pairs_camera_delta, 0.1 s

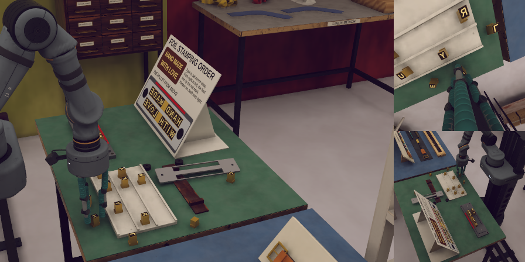R -268 211 1367, -3 89 46, 65 36 -67, 33. Base. Camera 853, 2 -88 -47

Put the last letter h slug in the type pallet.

position x=+0 y=+5 z=+3 rotation rx=+0.1 ry=+0.1 rz=+0.0 grip=-14 | base forward=+0 left=+0 turn_left=+0.0
